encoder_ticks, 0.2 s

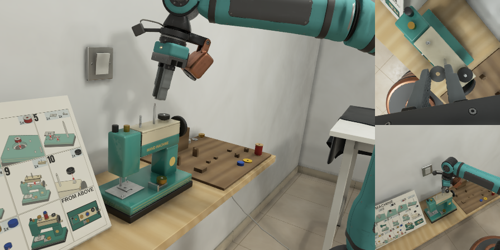R joints -31 -8 95 6 84 146, 516 304 271, 9 18 -98, 91 -42 0, 23. Base. Camera -19 846 405, 61 -75 -27, -76 -65 7
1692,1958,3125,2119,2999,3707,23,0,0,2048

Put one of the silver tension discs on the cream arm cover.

1652,1993,3092,2117,2991,3739,13,0,0,2048
